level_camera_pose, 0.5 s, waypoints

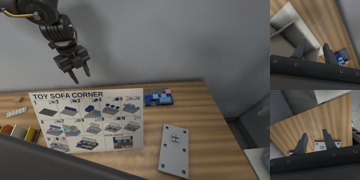R 443 404 189, 0 100 0, -4 0 -100, 42. L -227 405 386, 5 100 -5, 68 0 73, 48. Base. Head 15 52. Camera 646, 0 79 62, 100 0 0
R611601297500600500496500400042 L443601347505600495568500573048 B500500500 E500500

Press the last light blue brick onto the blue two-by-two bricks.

L417618354509600500500500600048
